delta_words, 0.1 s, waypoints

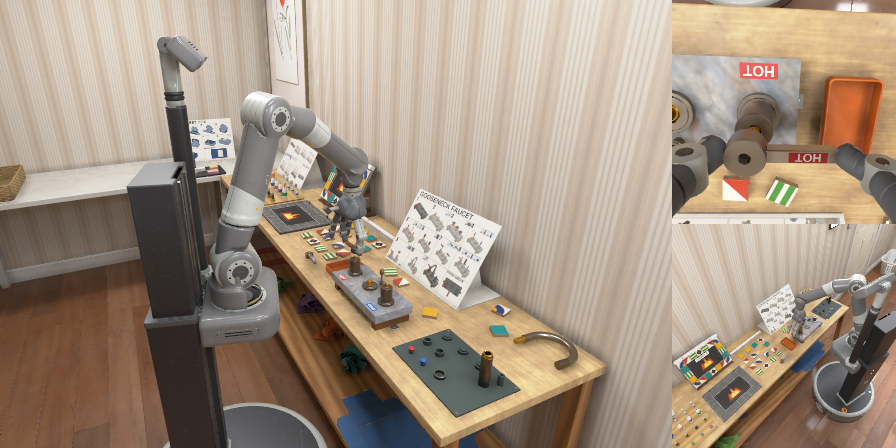R 44 656 1404, 0 100 2, -42 -2 91, 82, tips 0 -56 176, 30 95 176, 0 50 178, -30 95 176. Base. Camera 822, -1 39 92, 100 1 0

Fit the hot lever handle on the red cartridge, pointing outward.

R left 2 down 10 away 2 tipaway 1 cw 1 tipright 1 close 14t500516498i500500500m500475497 B500500499
